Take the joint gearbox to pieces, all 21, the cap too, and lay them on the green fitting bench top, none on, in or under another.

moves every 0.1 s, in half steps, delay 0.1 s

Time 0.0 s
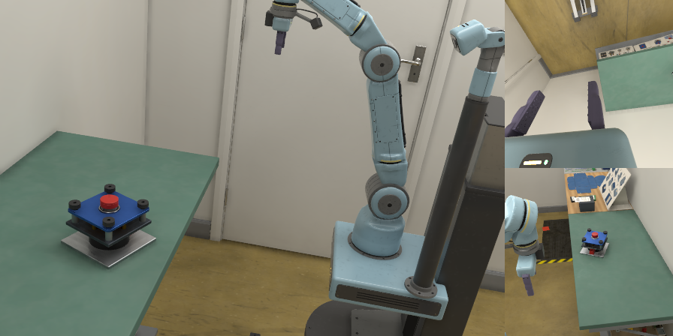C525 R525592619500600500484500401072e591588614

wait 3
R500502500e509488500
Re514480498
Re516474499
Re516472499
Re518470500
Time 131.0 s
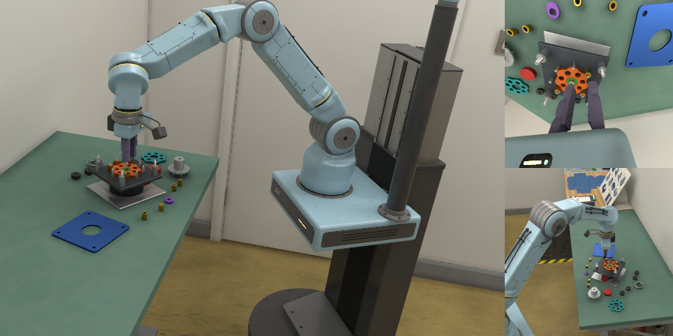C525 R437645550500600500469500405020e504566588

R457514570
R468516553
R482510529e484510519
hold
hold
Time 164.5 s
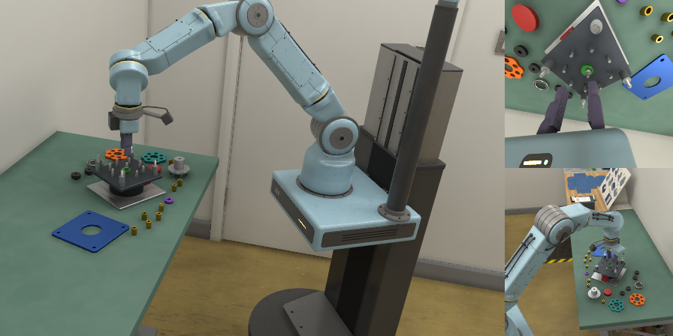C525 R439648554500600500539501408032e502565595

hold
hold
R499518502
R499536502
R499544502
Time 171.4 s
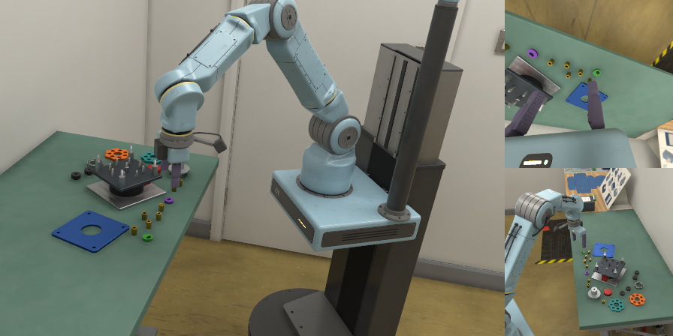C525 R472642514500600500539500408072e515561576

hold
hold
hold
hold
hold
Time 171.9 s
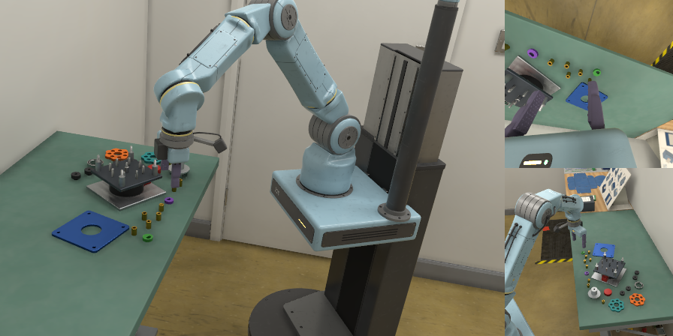C525 R472642514500600500539500408072e515561576

done
